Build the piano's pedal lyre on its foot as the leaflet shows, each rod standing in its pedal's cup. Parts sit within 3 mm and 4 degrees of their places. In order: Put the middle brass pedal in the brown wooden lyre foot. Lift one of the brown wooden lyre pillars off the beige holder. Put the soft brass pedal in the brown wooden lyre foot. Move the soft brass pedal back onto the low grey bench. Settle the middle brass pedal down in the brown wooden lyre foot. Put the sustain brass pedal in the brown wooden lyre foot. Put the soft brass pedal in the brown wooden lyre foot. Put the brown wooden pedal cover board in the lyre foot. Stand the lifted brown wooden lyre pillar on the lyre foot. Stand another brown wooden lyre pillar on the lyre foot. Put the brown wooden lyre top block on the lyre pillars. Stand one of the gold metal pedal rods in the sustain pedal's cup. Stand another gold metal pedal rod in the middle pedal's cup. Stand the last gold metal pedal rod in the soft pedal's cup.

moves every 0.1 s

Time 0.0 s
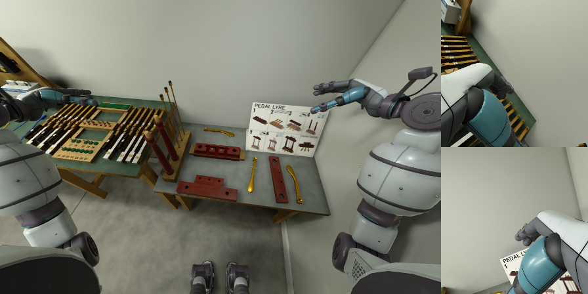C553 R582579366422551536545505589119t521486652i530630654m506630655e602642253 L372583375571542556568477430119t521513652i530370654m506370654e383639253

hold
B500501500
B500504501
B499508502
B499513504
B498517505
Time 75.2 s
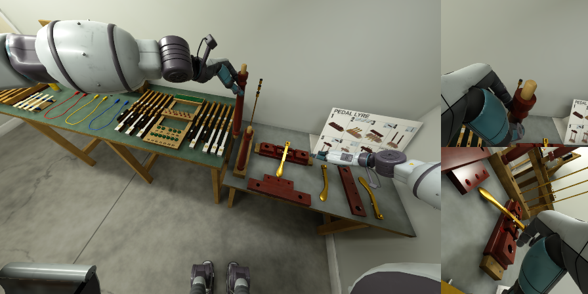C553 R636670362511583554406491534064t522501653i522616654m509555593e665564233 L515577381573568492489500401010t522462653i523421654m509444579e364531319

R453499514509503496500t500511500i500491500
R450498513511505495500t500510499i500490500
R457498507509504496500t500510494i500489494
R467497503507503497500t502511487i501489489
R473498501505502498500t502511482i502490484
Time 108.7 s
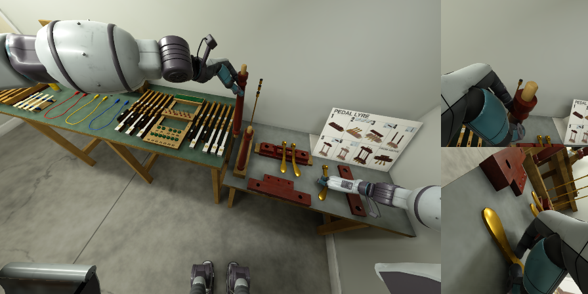C553 R646696338515586548407495537002t525542632i527573635m509555583e666558238 L515577381573568492489500401010t522464653i523422654m509444579e365531319

R501500500m500500496
R501497499501500499500
R501492499503500499500
R500487500503500499500t500512495i501487494m500501498
R500485500503500499500t501512494i502487492
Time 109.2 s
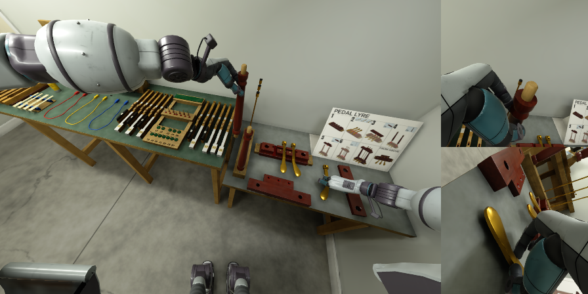C553 R646692337516585551407495537002t524542633i527572636m509555579e666557236 L515576380573568492489500401010t522464653i523422654m509444579e364531318

R499484499503500499500t501513494i502486492
R499485499503500499500
R499486500503500500500t501515493i501484491
R500490499
hold
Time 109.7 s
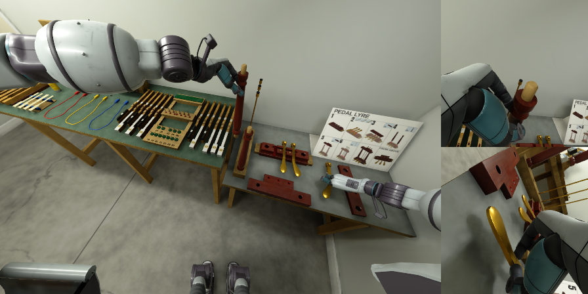C553 R646687337517582554407495537002t523542633i527572636m509556579e667553232 L515577380573568492489500401010t522464653i523422654m509444579e364531319

hold
hold
R499493500
R498487500
R494479501500499499500
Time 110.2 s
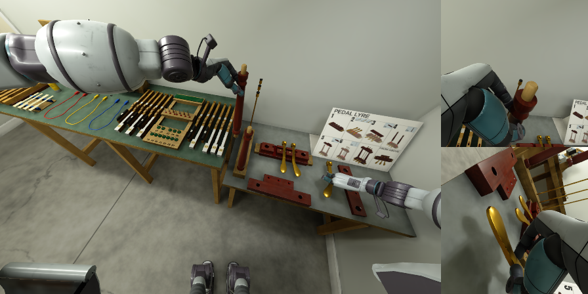C553 R646683337517582554407495537002t523542633i527572636m509556579e668551231 L515577380573568492489500401010t522464653i523422654m509444579e364531318

R487476503
R478473509500498500500
R470474513500498500500
R462476520500497500500
R457479524500497500500
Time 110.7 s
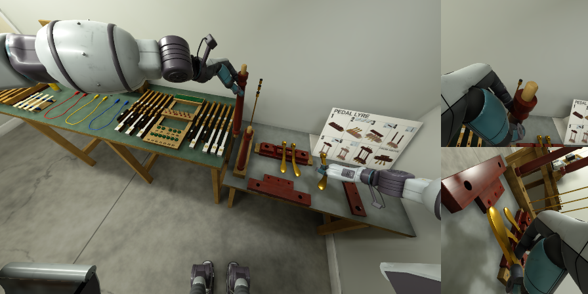C553 R631671345516582555406496533002t523542633i527572636m509556579e668548229 L515577381573568492489500401010t522464653i523422654m509444579e364531319

R455482528500497500500
R456484529501498500500
R456486531501498501500
R457488532502499501500
R456490533502499502500
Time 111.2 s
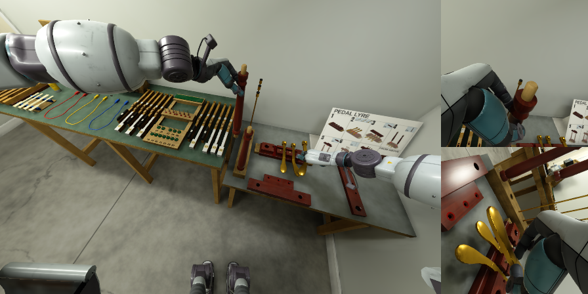C553 R608664361513581557405494530002t523542633i527572636m509556579e666551242 L515577380573568492489500401010t522464653i523422654m509444579e364531319

R456493533502499502500
R456497532503500502500
R456501530504500502500t503514494i503484490
R459509525504500503500
R465515519504501503500
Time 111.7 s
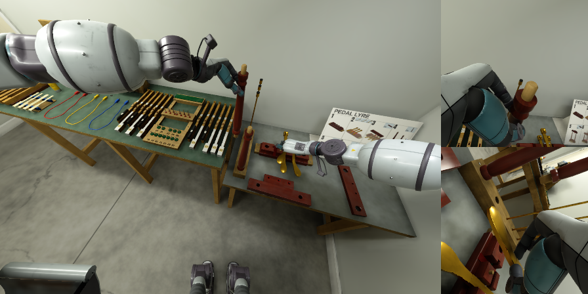C553 R588664376510578561405489529002t524542633i527572636m509556579e661555264 L515577380573568492489500401010t522464653i523422654m509444579e365531318

R476521511503501502500
R485521506
R492519502502500501500
R497514500
hold
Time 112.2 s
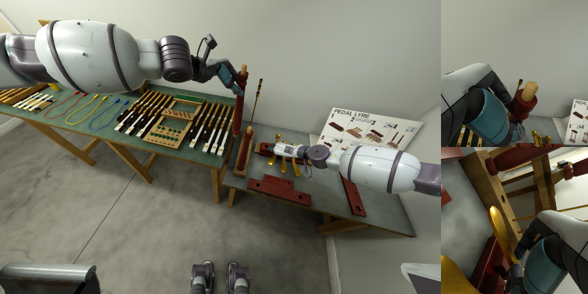C553 R580675380509577564406486530002t524541633i527572636m509556579e656569267 L515577380573568492489500401010t522464653i523422654m509444579e364531318

R500501499
hold
hold
R500500500498500500500
R500501500496500500500
